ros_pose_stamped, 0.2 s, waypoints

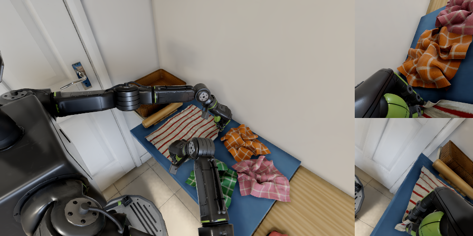R 377 -106 22, 0 1 -100, -1 100 1, 0, tips 14 40 125, 22 52 126, 4 51 126, -13 47 121, -28 48 109. L 656 -110 23, 3 3 -100, -67 75 0, 0, tips 17 -38 125, 24 -50 125, 4 -46 125, -13 -47 122, -28 -49 110. Base. Camera 150 -405 669, 44 54 -72, 75 -66 -4
right_pose: {position: {x: 0.3772, y: -0.1064, z: 0.0223}, orientation: {x: -0.005, y: 1.000, z: 0.003, w: 0.002}}
right_gripper: {position: 0.0000}
right_thumb: {thumb_x: 0.0140, thumb_y: 0.0401, thumb_z: 0.1247}
right_index: {index_x: 0.0224, index_y: 0.0518, index_z: 0.1258}
right_middle: {middle_x: 0.0038, middle_y: 0.0512, middle_z: 0.1260}
right_ring: {ring_x: -0.0128, ring_y: 0.0472, ring_z: 0.1212}
right_little: {little_x: -0.0280, little_y: 0.0484, little_z: 0.1093}
left_pose: {position: {x: 0.6557, y: -0.1096, z: 0.0225}, orientation: {x: -0.357, y: 0.934, z: 0.008, w: 0.021}}
left_gripper: {position: 0.0000}
left_thumb: {thumb_x: 0.0165, thumb_y: -0.0379, thumb_z: 0.1254}
left_index: {index_x: 0.0244, index_y: -0.0495, index_z: 0.1255}
left_middle: {middle_x: 0.0035, middle_y: -0.0456, middle_z: 0.1248}
left_ring: {ring_x: -0.0126, ring_y: -0.0468, ring_z: 0.1215}
left_little: {little_x: -0.0276, little_y: -0.0493, little_z: 0.1096}
base: {forward: 0.0000, left: 0.0000, turn_left: 0.000}

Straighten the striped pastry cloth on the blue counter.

right_pose: {position: {x: 0.3772, y: -0.1068, z: 0.0232}, orientation: {x: -0.005, y: 1.000, z: 0.003, w: 0.002}}
right_thumb: {thumb_x: 0.0160, thumb_y: 0.0471, thumb_z: 0.1217}
right_index: {index_x: 0.0204, index_y: 0.0528, index_z: 0.1248}
right_middle: {middle_x: 0.0038, middle_y: 0.0542, middle_z: 0.1250}
right_ring: {ring_x: -0.0128, ring_y: 0.0562, ring_z: 0.1222}
right_little: {little_x: -0.0290, little_y: 0.0584, little_z: 0.1103}
left_pose: {position: {x: 0.6561, y: -0.1101, z: 0.0239}, orientation: {x: -0.357, y: 0.934, z: 0.008, w: 0.021}}
left_gripper: {position: 0.0006}
left_thumb: {thumb_x: 0.0165, thumb_y: -0.0469, thumb_z: 0.1214}
left_index: {index_x: 0.0214, index_y: -0.0485, index_z: 0.1245}
left_middle: {middle_x: 0.0035, middle_y: -0.0536, middle_z: 0.1248}
left_ring: {ring_x: -0.0126, ring_y: -0.0548, ring_z: 0.1226}
left_little: {little_x: -0.0296, little_y: -0.0573, little_z: 0.1106}
base: {forward: 0.0000, left: 0.0002, turn_left: 0.000}
